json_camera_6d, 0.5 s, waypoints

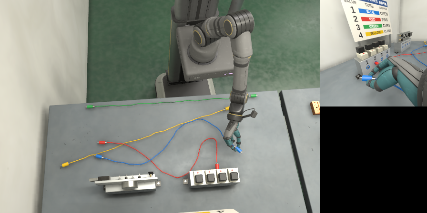R 321 175 1230, 41 86 29, -84 48 -25, 3, tips 11 27 104, 16 48 105, 5 38 53. Base. Camera 1282, 0 -37 -93
{"arm": {"position": [0.321, 0.175, 1.230], "rotation": [0.360, 0.141, -0.922, -0.838, 0.483, -0.253], "gripper": 0.003, "thumb": [0.011, 0.027, 0.104], "index": [0.016, 0.048, 0.105], "middle": [0.005, 0.038, 0.053]}, "base": [0.000, 0.000, 0.000]}

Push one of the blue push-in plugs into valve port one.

{"arm": {"position": [0.282, 0.205, 1.234], "rotation": [0.042, 0.323, -0.946, -0.998, 0.052, -0.027], "gripper": 0.000, "thumb": [0.018, 0.046, 0.097], "index": [0.017, 0.030, 0.096], "middle": [0.005, 0.038, 0.053]}, "base": [0.000, 0.000, 0.000]}
